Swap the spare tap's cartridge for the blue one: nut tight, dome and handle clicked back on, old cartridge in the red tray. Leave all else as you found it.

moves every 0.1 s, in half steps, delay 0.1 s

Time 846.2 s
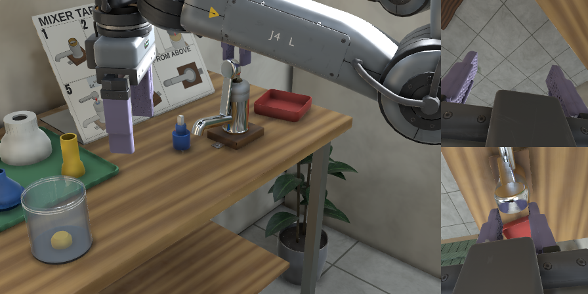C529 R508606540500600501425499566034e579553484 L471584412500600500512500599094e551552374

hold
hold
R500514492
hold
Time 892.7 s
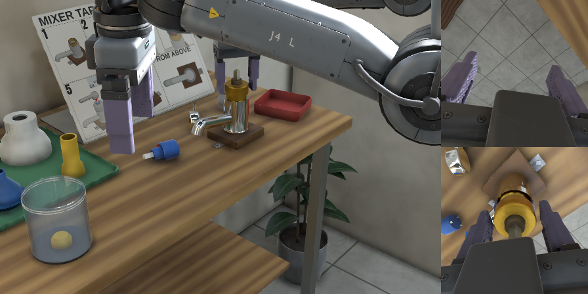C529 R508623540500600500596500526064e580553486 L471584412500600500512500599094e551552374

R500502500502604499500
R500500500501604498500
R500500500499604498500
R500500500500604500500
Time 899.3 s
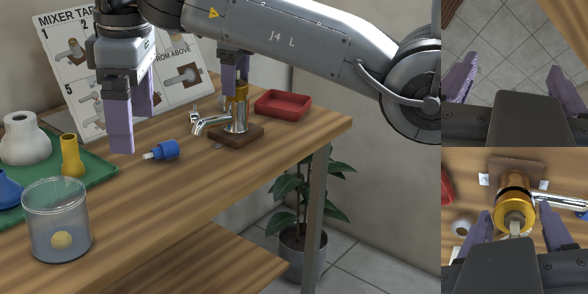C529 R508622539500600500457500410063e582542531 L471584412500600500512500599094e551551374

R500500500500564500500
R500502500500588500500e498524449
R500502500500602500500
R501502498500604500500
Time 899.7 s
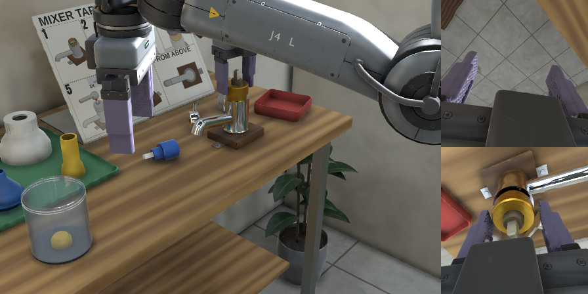C529 R508622540500600500422500437063e581546523 L471584412500600500512500599094e551552374

R500500500500604500500e491524432
R501500502500606500500
R500502500499606498500
R500500500501604498500
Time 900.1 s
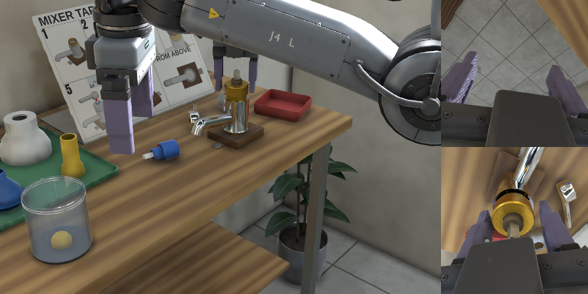C529 R508623539500600499403500524063e580551508 L471584412500600500512500599094e551552374

R500500500502604499500
R502500499500604500500
R500500500500604500500
R498500501502604499500
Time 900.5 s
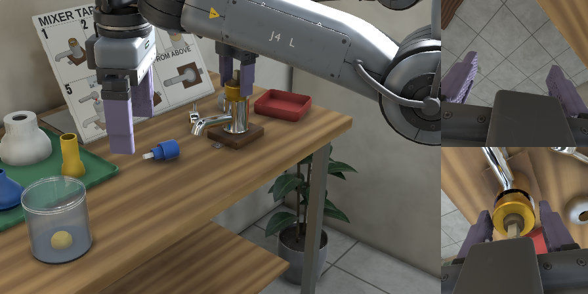C529 R508623539500600499451501587063e580553497 L471584412500600500512500599094e551552374

R502500499502604499500
R502502499502604499500
R500502500500604500500
R499500502500604500500
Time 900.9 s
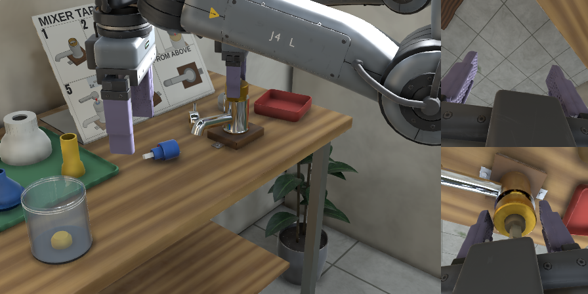C529 R508623539500600500529500596063e581553491 L471584412500600500512500599094e551552374

R500500500502604499500
R500500500502604499500
R500500500500604500500
R500500500500604500500
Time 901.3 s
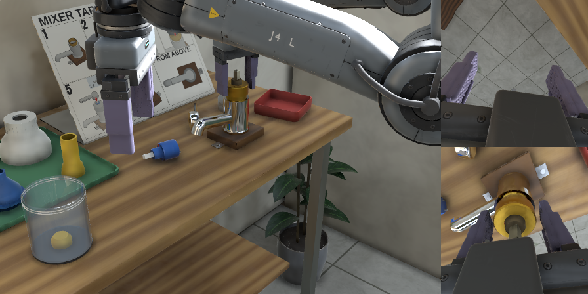C529 R508623539500600500589500545063e581553488 L471584412500600500512500599094e551552374

R500500500502604499500
R500500500502604499500
R500500500500604500500
R500500500500604500500
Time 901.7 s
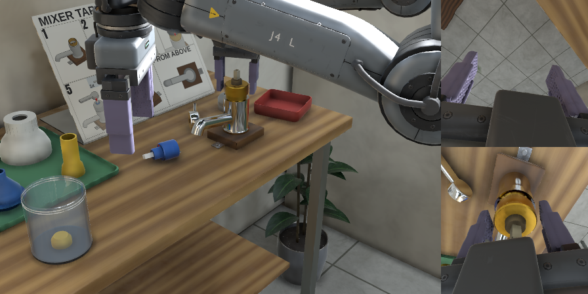C529 R508623539500600500594500466063e579553486 L471584412500600500512500599094e551552374

R500502500500604500500
R500502500499604498500
R501500498499604498500
R500500500502604499500
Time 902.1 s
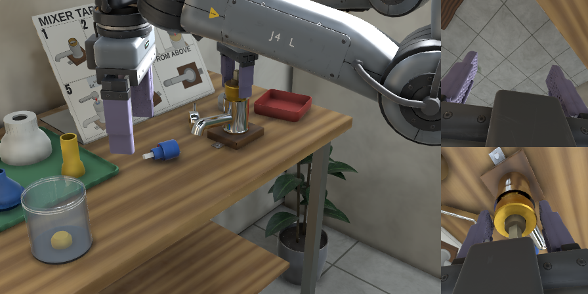C529 R508623539500600500540500408063e574553484 L471584412500600500512500599094e551552374

R502502499501604498500
R500500500499602498500
R500500500500592500500
R499502498500574500500e465492487
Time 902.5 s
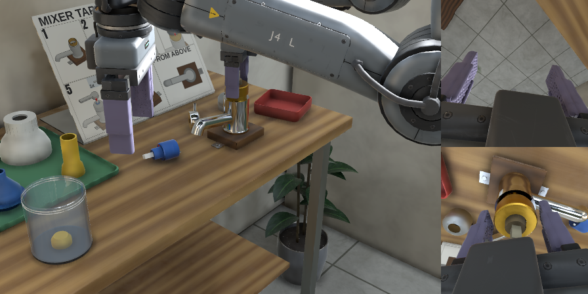C529 R508623540500600500463500407063e565552482 L471584412500600500512500599094e551552374

R499502498499546498500
R501500502501520498500
hold
hold
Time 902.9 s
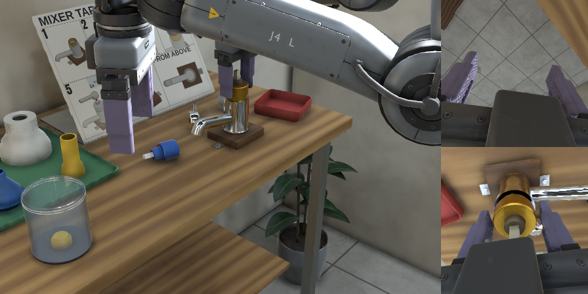C529 R508623539500600500437500422063e559550480 L471584412500600500512500599094e551552374

R502500499500498500475
hold
R500500500
hold
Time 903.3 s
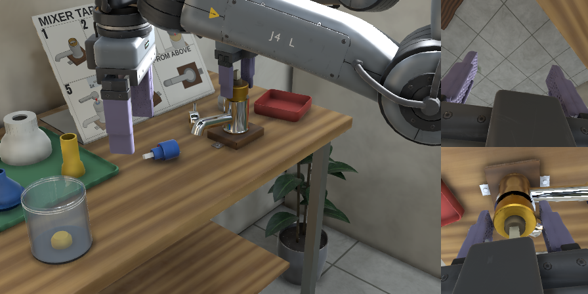C529 R508623539500600500437500422056e560550480 L471584412500600500512500599094e551552374

hold
hold
R500500500500488500490
R500500500500464500490
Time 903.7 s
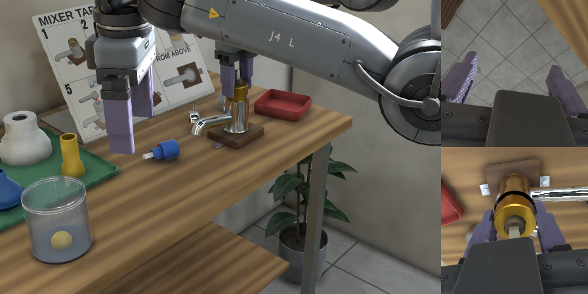C529 R508623539500600500439500421052e560550480 L471584412500600500512500599094e551552374

R501500502500436500490
R499498502500412500500
R498498501498400501500
R498498501499396502500
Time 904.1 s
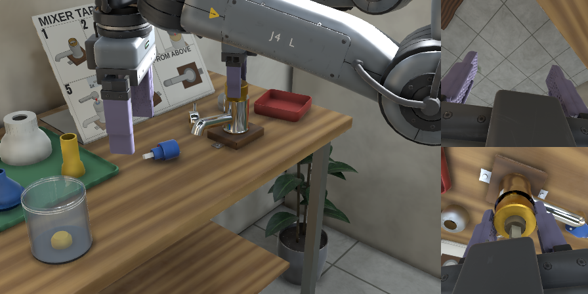C529 R508623539501600500489501401052e566552483 L471584412500600500512500599094e551552374

R498498501499396502500
R498498501501396502500
R498498501501396502500
R498498501500396500500
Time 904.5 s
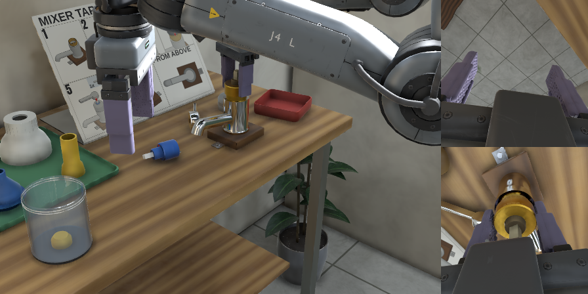C529 R508623539500600500564500423052e574553485 L471584412500600500512500599094e551552374

R498498501500396500500
R500500500498396501500
R500500500498396501500
R500498500500396500500
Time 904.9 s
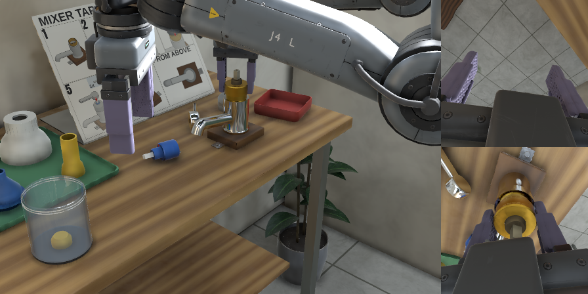C529 R508623539500600500600500494052e579553486 L471584412500600500512500599094e551552374

R500498500500396500500
R500500500498396501500
R500500500498396501500
R500498500500396500500
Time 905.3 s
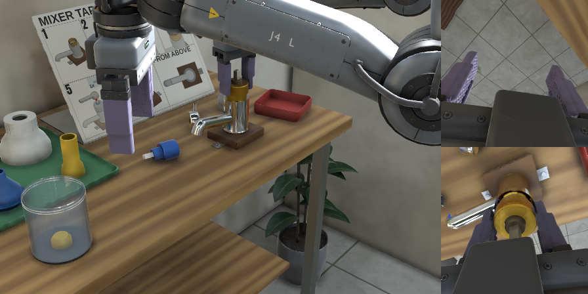C529 R508623539500600500573500568052e581553488 L471584412500600500512500599094e551552374

R500498500500396500500
R500500500500396500500e496498524
R500500500500396500500
R501498502498396501500
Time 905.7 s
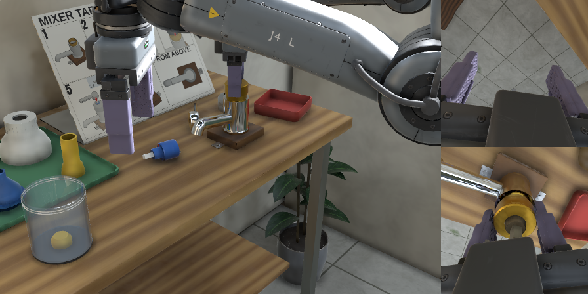C529 R508623539500600501501499600052e582553492 L471584412500600500512500599094e551552374

R500498500499396498500
R499498502500396500500
R501498502500396500500
R499498502500396500500
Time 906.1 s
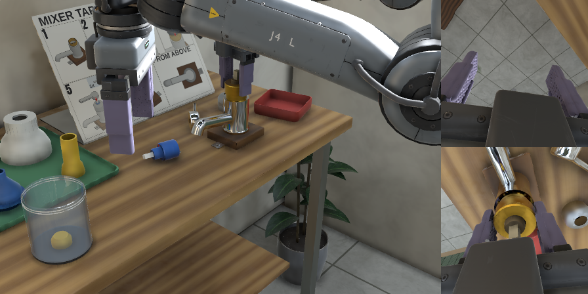C529 R508623539500600500428500570052e580552498 L471584411500600500512500599094e551552374

R499498502500396500500
R497498503500396500500
R497498503501396502500
R497496503501396502500
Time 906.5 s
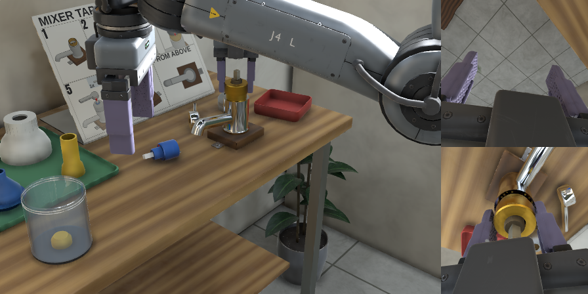C529 R509623539501600500400501496052e580550510 L471584411500600500512500599094e551552374

R495496504501396502500e508476566
R495498504501396502500
R495498504501406502500e502474553
R493496504501426502500
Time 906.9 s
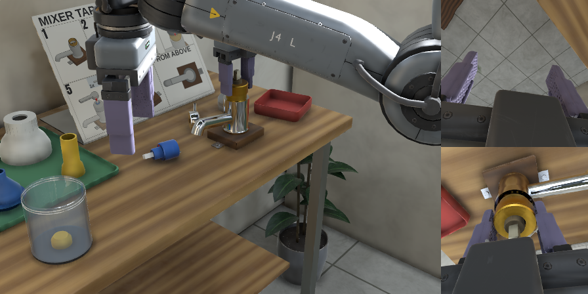C529 R509623539501600500433501425052e582545525 L471584412500600500512500599094e551552374

R492496502501452502500
hold
R492498502501498502500
R492498502
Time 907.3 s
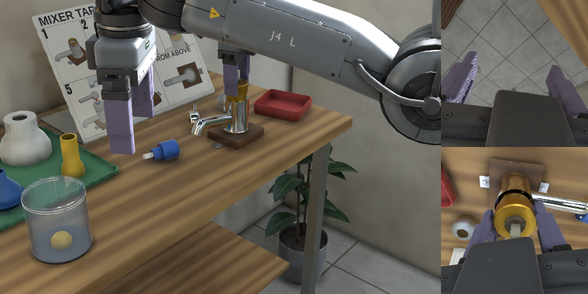C529 R509623539501600500459500409052e582542531 L471584412500600500512500599094e551551374

hold
R492498502501502504511
hold
hold
hold
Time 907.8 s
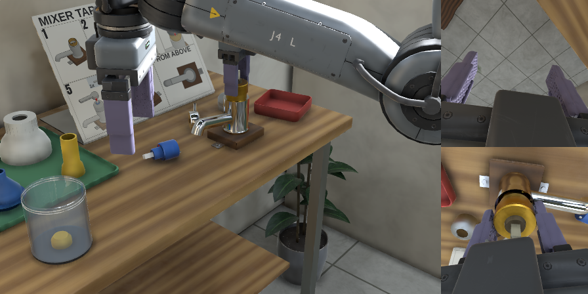C529 R509623539501600500459500409052e582542531 L471584411500600500512500599094e551551374

hold
hold
R499500498500514500500
R499500498500538500500
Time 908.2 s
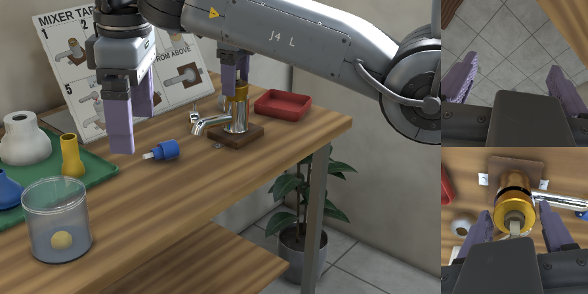C529 R508622540500600500457500410063e582542531 L471584412500600500512500599094e551551374

R499500498500564500500e498520463
R502500499500588500500
R502502499500602500500e493526440
R501502502499606498500
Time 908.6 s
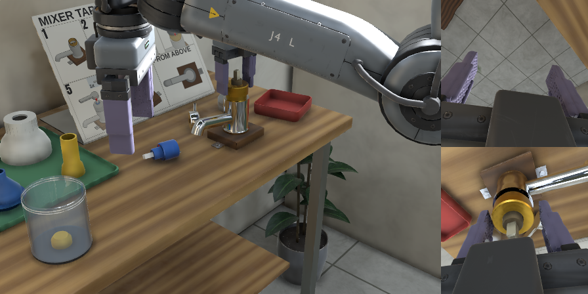C529 R508622539500600500416500446063e582545524 L471584412500600500512500599094e551552374

R500502500499604498500e489522430
R500500500500604500500
R501500498500606500500
R500500500502604499500
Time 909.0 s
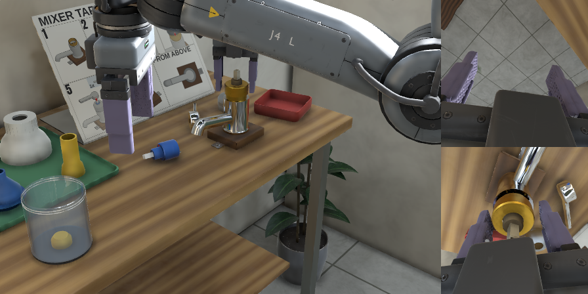C529 R508623539500600499403500524063e580550509 L471584412500600500512500599094e551551374

R498500501502604499500
R501500502500604500500
R502500499500604500500
R502500499502604499500
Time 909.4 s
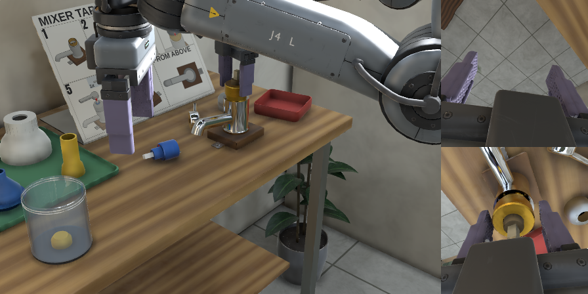C529 R508623539500600499450501587063e580552497 L471584412500600500512500599094e551551374

R500500500502604499500
R501502502500604500500
R500502500500604500500
R500500500500604500500
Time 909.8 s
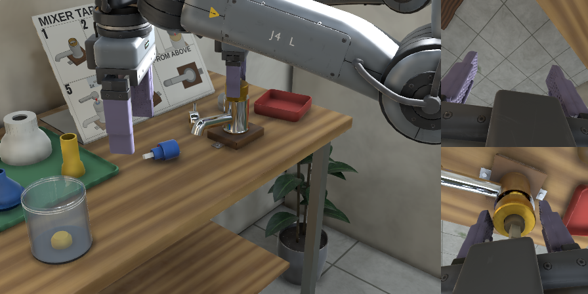C529 R508623539500600499529501596063e581553491 L471584412500600500512500599094e551551374

R500500500500604500500
R500500500502604499500
R500500500501604498500
R500500500500604500500
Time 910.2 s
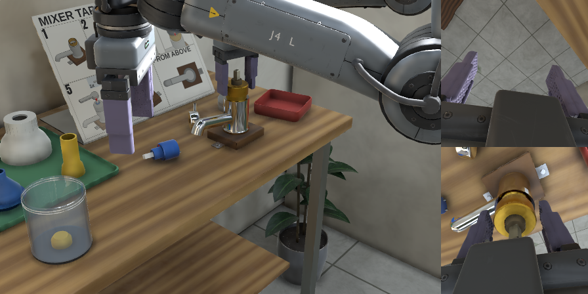C529 R508623539500600500589500545063e581553487 L471584412500600500512500599094e551551374

R500500500500604500500
R500500500500604500500
R500500500502604499500
R500502500502604499500
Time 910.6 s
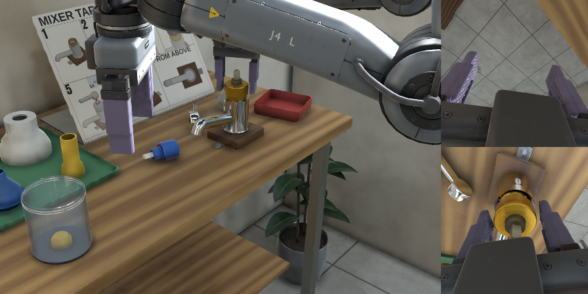C529 R508623539499600500594501466063e579553485 L471584412500600500512500599094e551551374

R500502500500604500500
R500500500499604498500
R500500500499604498500e477500500
R500500500500604500500
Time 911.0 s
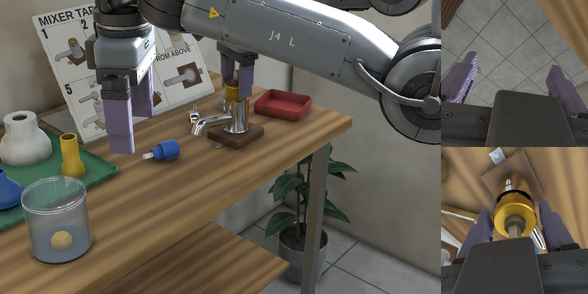C529 R508623539500600500540500409063e574552484 L471584412500600500512500599094e551551374

R502502499500604500500
R500500500501604498500
R499500498501592498500
R500500500499574498500
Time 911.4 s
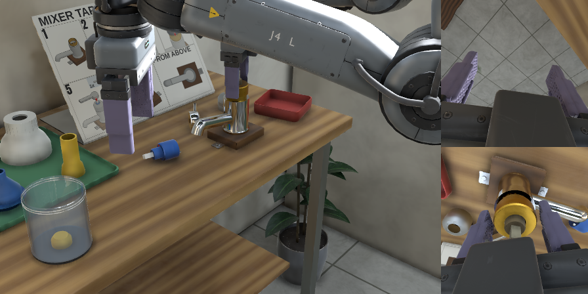C529 R508623539500600500463500407063e566551482 L471584412500600500512500599094e551551374

R499502498499548498500
hold
R502500499500502500500
hold
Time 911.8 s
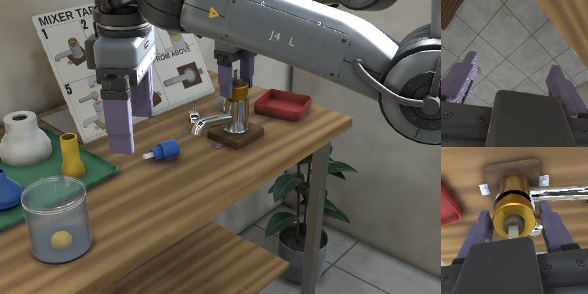C529 R508623539500600500437500422063e559550480 L471584412500600500512500599094e551551374

R500500500500500500475
hold
hold
hold
hold
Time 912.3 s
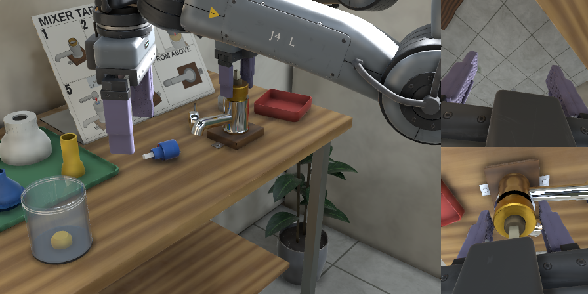C529 R508623539500600500437500422055e559550480 L471584412500600500512500599094e551551374

hold
R500500500500486500490
R500500500500462500490
R501500502500436500490e539510514
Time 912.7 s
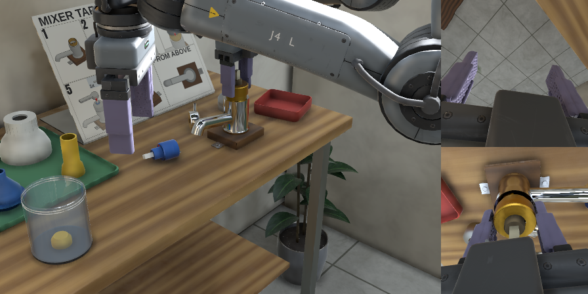C529 R508623539500600500444500417052e560550480 L471584412500600500512500599094e551551374

R501500502500412500500
R500500500500400500500
R498500501499396502500
R498500501499394502500
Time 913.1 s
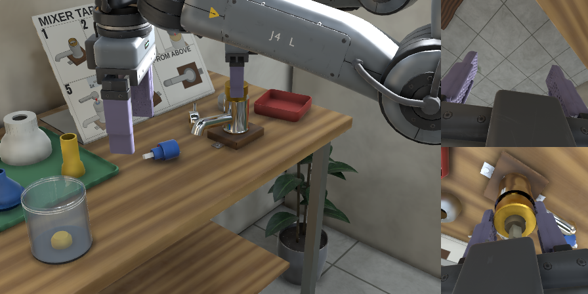C529 R508623539501600500508500400052e569552484 L471584412500600500512500599094e551552374

R500498500500394500500
R500498500500396500500
R498498501499398502500
R498498501499396502500
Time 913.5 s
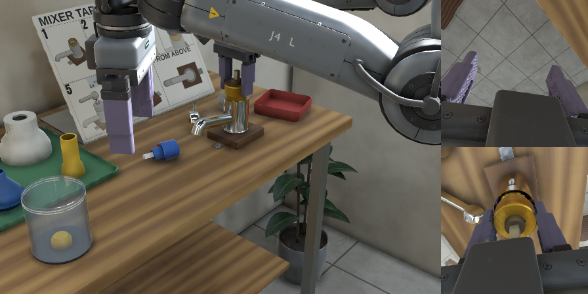C529 R508623539500600500578500438052e576553486 L471584412500600500512500599094e551552374

R500500500500394500500
R500500500500396500500
R500498500498396501500
R498498501498396501500
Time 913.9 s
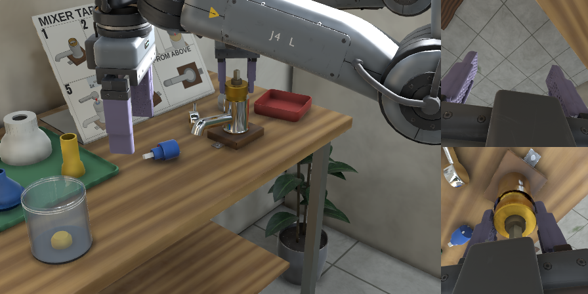C529 R508623539500600500599500514052e580553486 L471584412500600500512500599094e551552374

R500498500500396500500
R500500500500396500500
R500500500500396500500
R500498500498396501500
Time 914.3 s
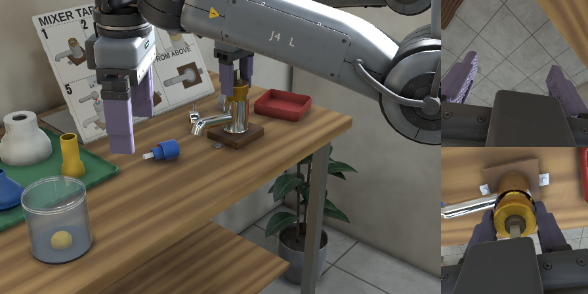C529 R508623539500600500558500582052e581553489 L471584412500600500512500599094e551552374

R500498500498396501500
R498498501500396500500
R498498501500396500500e495498533
R499498502500396500500
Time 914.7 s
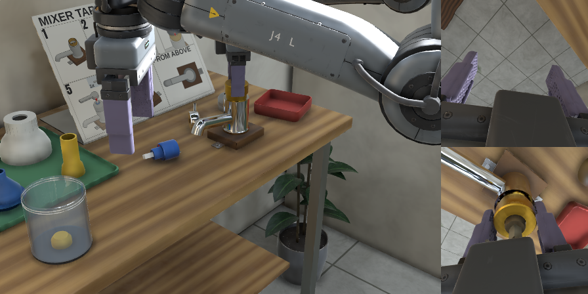C529 R508623539500600500481500598052e581553492 L471584412500600500512500599094e551552374

R501498502500396500500
R498500501500396500500
R499498502500396500500
R499498502498396501500
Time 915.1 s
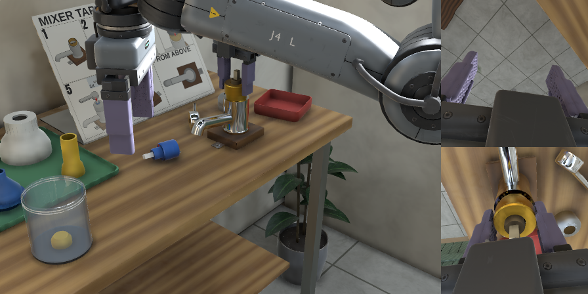C529 R508623539500600500416500554052e580552501 L471584412500600500512500599094e551551374

R497498503500396500500
R497498503501396502500
R497498503501396502500e509480568
R495496504501396502500
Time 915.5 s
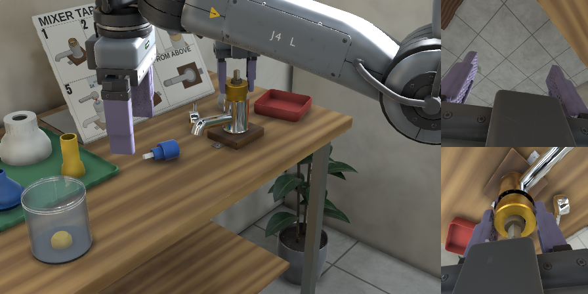C529 R509623539501600500403501476052e581549515 L471584412500600500512500599094e551551374

R495496504501396502500e505474563
R495496504501406502500
R494498502501426502500
R494498502501452502500
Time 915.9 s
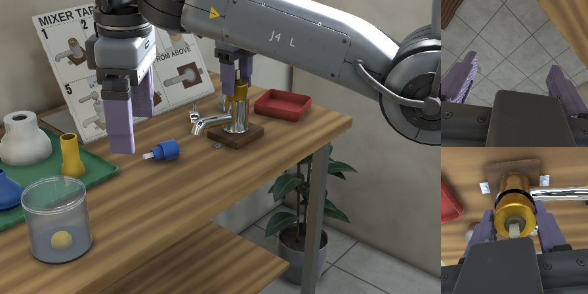C529 R509623539501600500445501416052e582543528 L471584412500600500512500599094e551552374

R494496502501480502500
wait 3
R495498504501502502511
hold
hold
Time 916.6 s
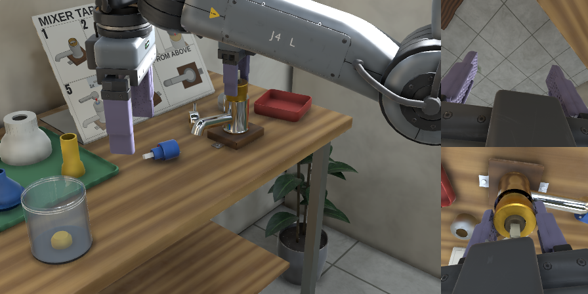C529 R509623539501600500459500409052e582541532 L471584412500600500512500599094e551552374

R494498502
Re498504492
hold
R499502498500514500500
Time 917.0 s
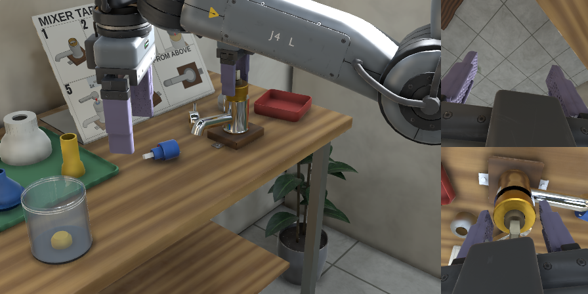C529 R508622540500600500459500409063e582542531 L471584412500600500512500599094e551552374

R500500500500538500500
R500500500500564500500
R500500500500588500500e496524449
R499502498500602500500
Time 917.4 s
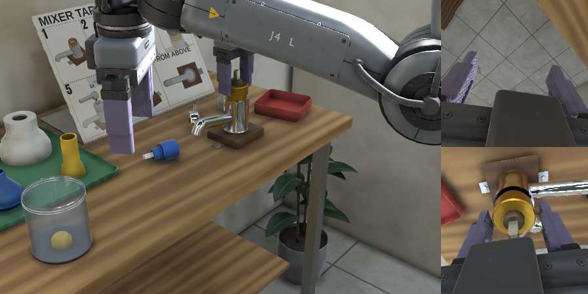C529 R508622540500600500429500430063e582544528 L471584412500600500512500599094e551552374

R501502498500606500500
R501500502500606500500e491524432
R500500500499604498500
R501502498499604498500
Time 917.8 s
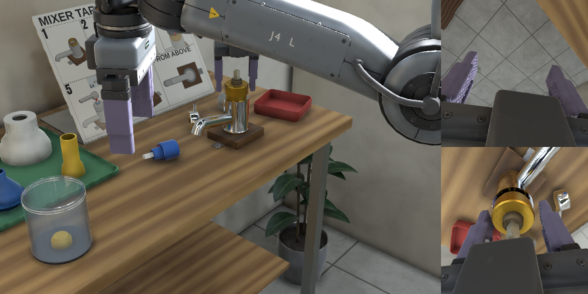C529 R508622540500600500400500504063e581549513 L471584412500600500512500599094e551552374

R500500500502604499500
R502500501502606499500
R500500500500604500500
R500500500500604500500
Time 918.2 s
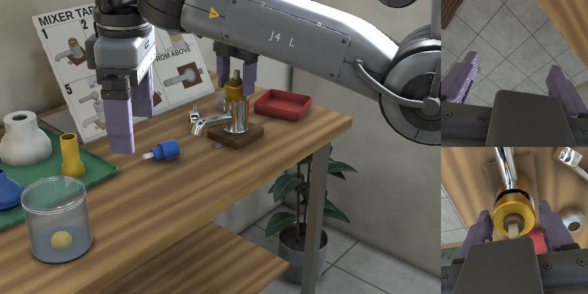C529 R508623539500600499434500575063e580552500 L471584412500600500512500599094e551552374

R500500500502604499500
R500502500502604499500
R500502500500604500500
R500500500500604500500
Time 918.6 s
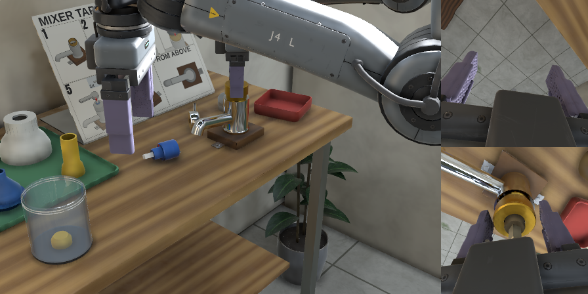C529 R508623539500600500509500600063e581553493 L471584412500600500512500599094e551552374

R500500500502604499500
R500500500502604499500
R501500502500604500500
R500500500500604500500
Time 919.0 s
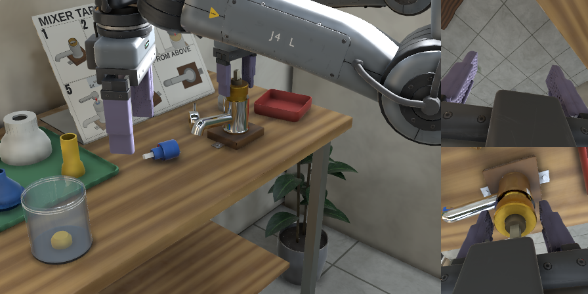C529 R508623539500600500579500562063e581553489 L471584412500600500512500599094e551552374

R500500500500604500500
R500500500502604499500
R500502500502602499500
R500502500500604500500
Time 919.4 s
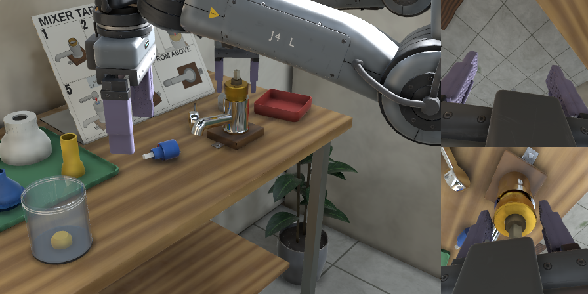C529 R508623539500600500599500486063e580553486 L471584412500600500512500599094e551552374

R500500500500604500500
R500500500499604498500
R500500500499604498500
R499500498502604499500
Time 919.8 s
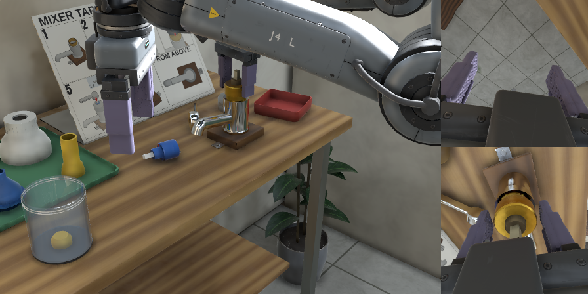C529 R508623540500600500558500419063e576553485 L471584412500600500512500599094e551552374

R499500498502604499500
R502502499499604498500
R501500502499604498500
R500500500500592500500e461492488
